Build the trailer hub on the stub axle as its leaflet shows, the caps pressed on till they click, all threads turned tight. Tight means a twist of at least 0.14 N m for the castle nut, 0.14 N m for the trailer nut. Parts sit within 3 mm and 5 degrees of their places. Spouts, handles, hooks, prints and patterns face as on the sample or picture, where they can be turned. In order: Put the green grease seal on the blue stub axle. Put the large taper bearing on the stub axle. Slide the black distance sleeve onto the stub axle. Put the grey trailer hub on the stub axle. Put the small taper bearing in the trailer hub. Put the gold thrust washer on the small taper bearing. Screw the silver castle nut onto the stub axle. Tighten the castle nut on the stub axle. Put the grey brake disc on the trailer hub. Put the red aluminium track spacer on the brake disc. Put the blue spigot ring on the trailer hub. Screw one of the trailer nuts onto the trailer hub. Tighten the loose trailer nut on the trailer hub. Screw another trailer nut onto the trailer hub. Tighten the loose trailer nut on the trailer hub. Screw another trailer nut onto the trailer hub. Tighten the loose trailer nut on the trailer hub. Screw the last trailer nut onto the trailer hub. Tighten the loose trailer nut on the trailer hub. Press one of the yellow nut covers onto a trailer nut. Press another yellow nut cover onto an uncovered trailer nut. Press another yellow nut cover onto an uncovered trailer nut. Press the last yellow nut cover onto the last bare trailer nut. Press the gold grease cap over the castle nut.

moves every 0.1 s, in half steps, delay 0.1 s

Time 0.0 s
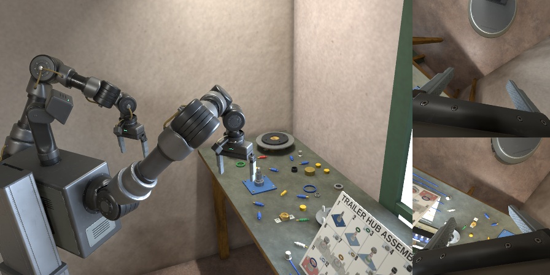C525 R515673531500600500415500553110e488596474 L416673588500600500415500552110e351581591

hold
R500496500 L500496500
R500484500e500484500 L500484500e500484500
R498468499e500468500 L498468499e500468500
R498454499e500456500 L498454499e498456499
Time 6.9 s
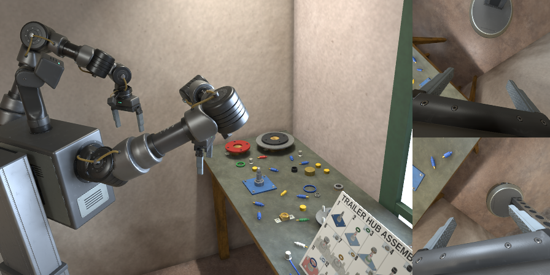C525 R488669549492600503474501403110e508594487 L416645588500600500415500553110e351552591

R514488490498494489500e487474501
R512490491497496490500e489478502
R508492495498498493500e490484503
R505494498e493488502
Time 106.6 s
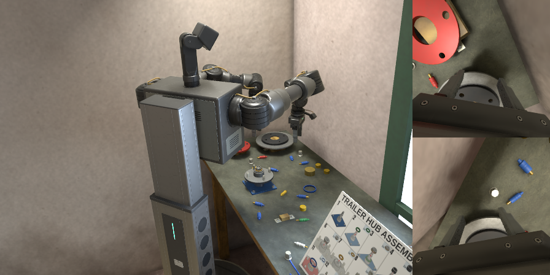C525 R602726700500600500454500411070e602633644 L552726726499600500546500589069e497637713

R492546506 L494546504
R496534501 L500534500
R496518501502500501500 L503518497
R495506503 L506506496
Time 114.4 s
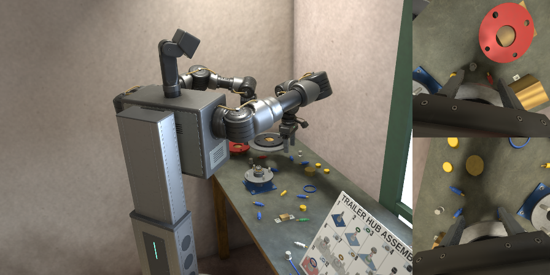C525 R584716656502600499447500415070e599623604 L539716684498600501553500585070e482628681

hold
hold
R471490498 L514490469
R463488480 L505488451e494478504
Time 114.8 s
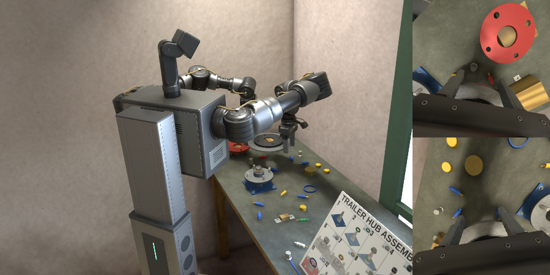C525 R584716656502600499447500415070e599623603 L539716684498600501553500585070e482628680

R455486460 L497486428498498493500
R452486446505496504500 L492486414
R449488436 L489488404e493490506
R446490433502494505500 L486488401498496495500e502480494
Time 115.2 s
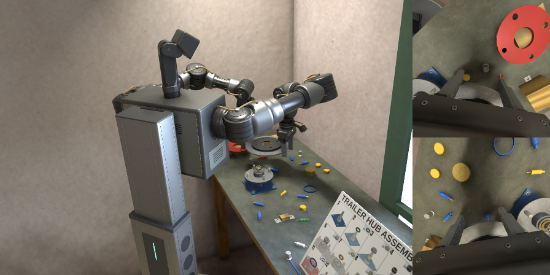C525 R579716645502600499447501415070e602623597 L534716672498600502552500585070e480625682

R447488431 L484488398e505480491
R445488429 L485488396e508492490
R445490429502496505500 L485490396496498494500e511496487
R447494429502494505500 L486492399
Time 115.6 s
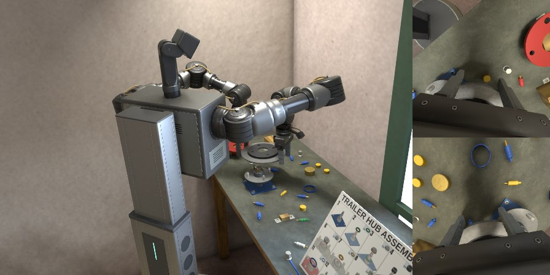C525 R573716628503600499449500414070e607623588 L527716655497600502551500586070e480623682

R449498436 L489496404496498492500
R453502444 L493502414496498492500e521488472
R457510461 L500508432496498494500e521490473
R465512480 L505510451e516498480
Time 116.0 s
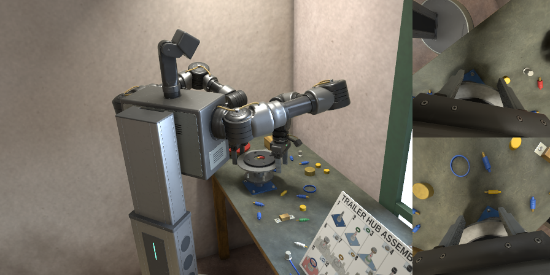C525 R567718613503600499450501413070e610625582 L521718640498600502549500587070e483623678

R471506498 L513504471e511508487
L518496481e504500495
R478492513
hold
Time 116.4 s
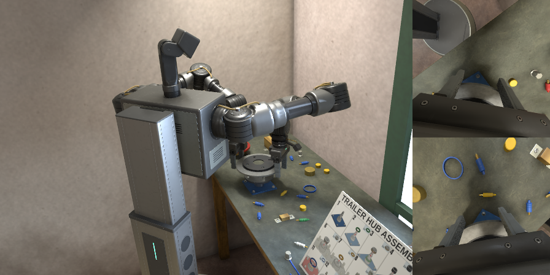C525 R566720611503600499450500413070e610627582 L520721637497600501549500587070e485624676

hold
hold
hold
R477494515504494506500 L517492483496496492500
R479500516504492506500 L516498480496492492500
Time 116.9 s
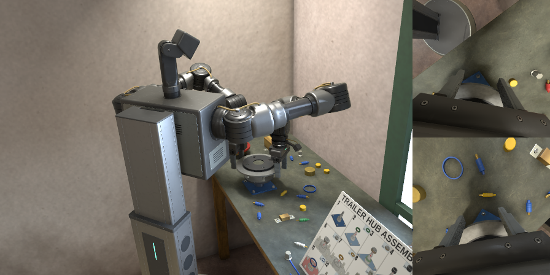C525 R566720611503600499450500413070e610627581 L520721637497600501549500587070e485624676

R480512514504492506500 L518508481
R478524513 L519520484
R477528511e494520515 L520528486
R477528511 L520528486
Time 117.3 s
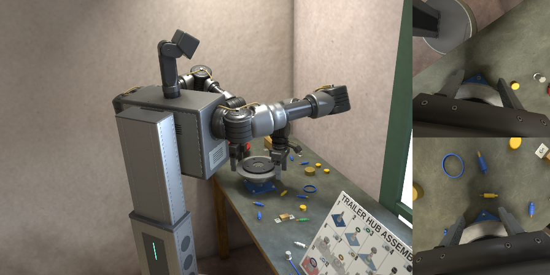C525 R566724611502600499453500412070e610630582 L520724636497600501547500588070e485627675

R477520511 L520520486
R477514511 L518510485
L521500484
hold
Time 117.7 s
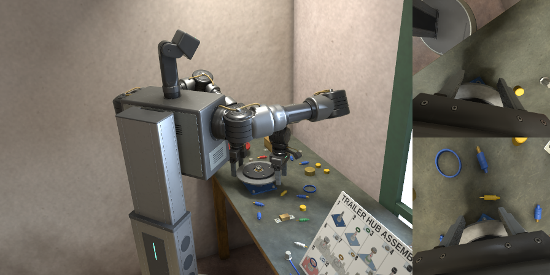C525 R566730611502600499453500412070e610635583 L520731636497600501547500588070e486632675

hold
hold
R476506512 L518504485
R476522512 L518518485
R477526511 L521524484
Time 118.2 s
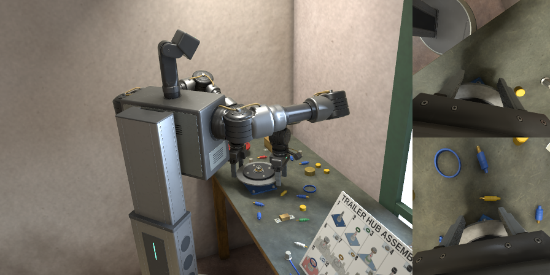C525 R566732611503600499453500412070e610636583 L520732636498600501547500588070e486633675

R479516511 L521514484
R477504511 L521502484
R477504511
L520502486
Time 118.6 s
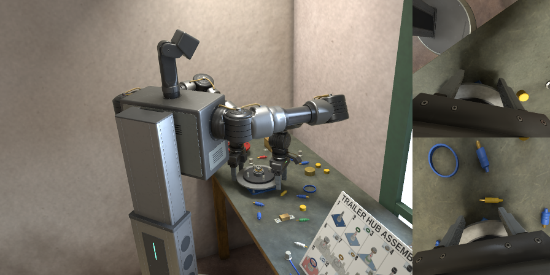C525 R566736611503600499453501412070e610639583 L520736636498600501547500588070e486637675

hold
hold
R489502507 L511502493
R499502504 L502502501
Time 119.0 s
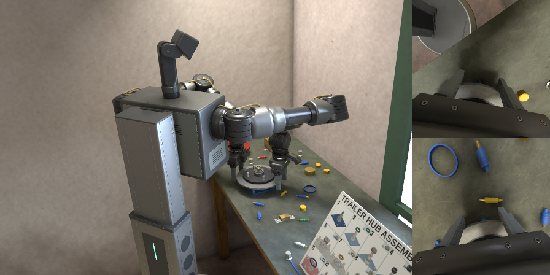C525 R566736611502600500453501412070e610639582 L520736636498600501547500588070e486637675

R504502500 L496502505
R510496497 L491498507
R508472496 L492476505
R502448501 L494452504
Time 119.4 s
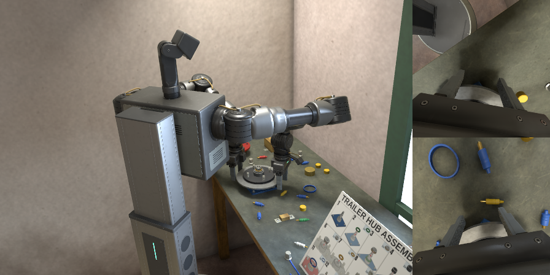C525 R568735611500600500454500411070e611639579 L519736637500600500546500589069e484637677

R494434517500502500500e498446512 L497436514e489442511
R489432536498502499490 L497434531500502500500
R479446573498502499500 L495446564500504500500
R471466602500504500500 L491464593500504500490
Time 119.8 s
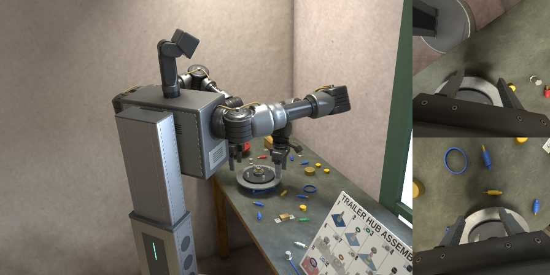C525 R566722616500600500453500412064e610630581 L518723641501600500547500588069e482627680

R463482623500506500500 L489478615500504500500
R462490627500506500500 L489490622500506500500
R462494627500504500500e438492597 L488494624500506500500
R461494628502504501500e428478595 L490494624502506501500
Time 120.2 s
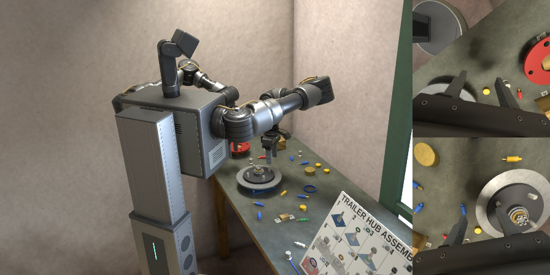C525 R559719641500600500450500414060e601626600 L516719665500600500550500586059e470622691

R461496627502506501500e422476590 L488496624502506501500
R463494627500506500500e414486588 L488496624500506500500
R463494629500506500500e407502585 L488496626500504500500
R463498629e400510580 L490496624500504500500
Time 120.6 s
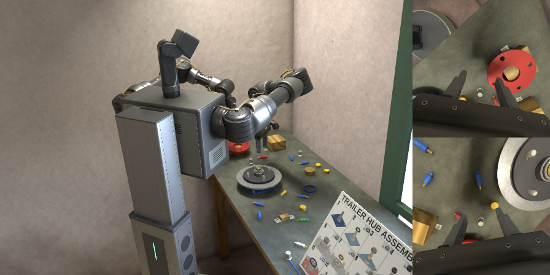C525 R551718667500600499447499415060e585623620 L514718690500600500554500584059e461620698

R466506622503504499500e396518572 L491504616500504500500
R470516610503504499500e390528566 L491514605502504501500
R478530577503504499500 L494528574503504499500
R488538545 L497534542
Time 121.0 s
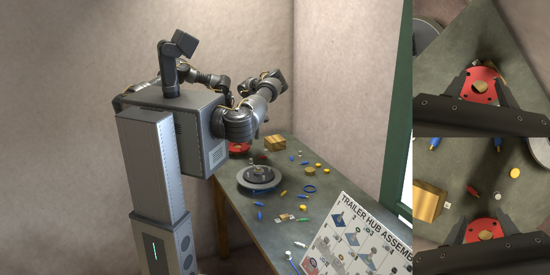C525 R544720691500600499444499417060e563626635 L512720713500600500556500583059e458622700

R498528516 L499526515
R503512503
R503502499
hold
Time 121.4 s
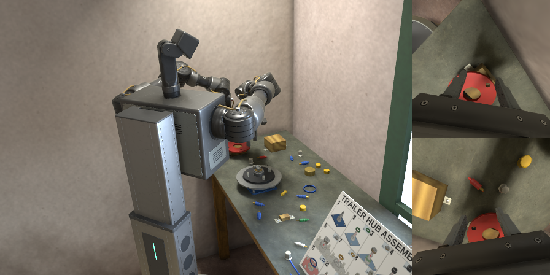C525 R543724695500600500444500417060e555631639 L512724717500600500557500582059e458626700

hold
hold
R491516497 L491518495
R481534495 L485536490
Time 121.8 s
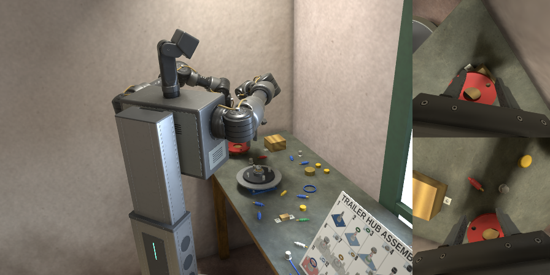C525 R543724695500600500444500417060e555631639 L511724717500600500557499582059e458626700

R480544497 L488544493
R491540501 L496538499
R496526500 L501524498499500502500
R497510503 L506508496
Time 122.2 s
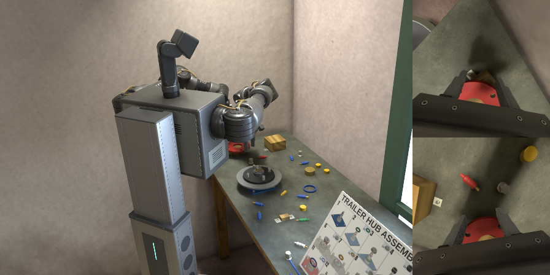C525 R540733695500600500444500417060e553637640 L509733716500600500557500582059e458631701

R494500504 L507500494e503512497
R490498505 L507500492e504510500
R489498507 L507500494
R489500507 L511500493
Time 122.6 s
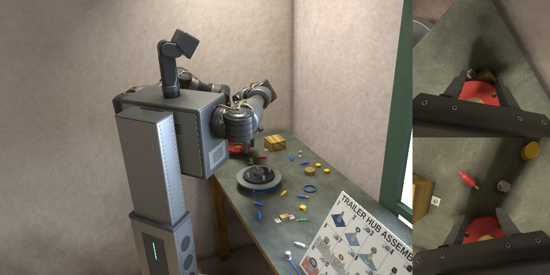C525 R539733695501600500443500418060e551638640 L510733715499600500557500582059e459633700

R489500507499500502500
hold
hold
hold
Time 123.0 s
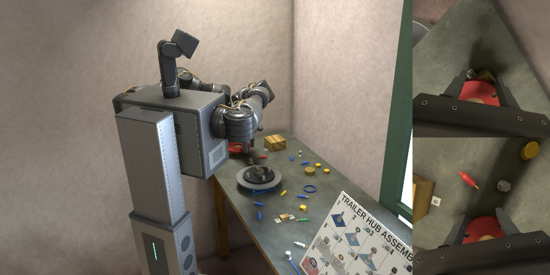C525 R539733695501600499443500418060e549639641 L510733715498600501556500583059e460633699

R490482505 L512482492
R489464502 L512464490
R491450495 L513450481
R492446482 L514446467
R498448465 L521448450
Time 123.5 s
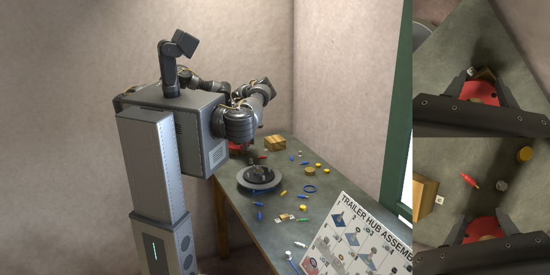C525 R539728695501600499443500418060e552634640 L511728714498600501557500582059e459629700

R502454449 L524454434
R505464434 L528464419
R507470424e576468456 L530472409
R507476417e571462452 L530478402
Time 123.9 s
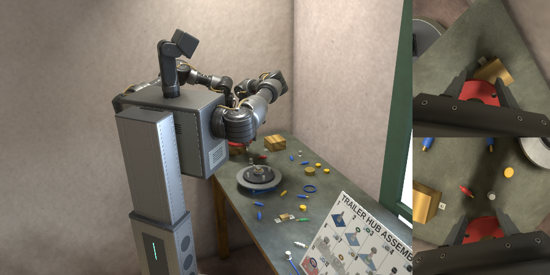C525 R542719684502600499443500418060e565627634 L513719704498600501556501583059e459623699

R508478415e567466450 L531478400e524484481
R509482414e564478447 L531480399e529488479
R508482415500498504500 L531480400e533486474
R509482414 L531484399
